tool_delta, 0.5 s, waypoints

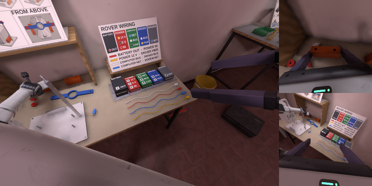R 185 198 211, -59 59 55, 66 -4 75, 128. L -709 582 501, -54 64 55, 72 0 70, 112. Base. Head 16 52. Camera 613, 0 78 62, 100 0 0

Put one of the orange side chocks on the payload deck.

R500500500 L507536440488500510490 B500500500
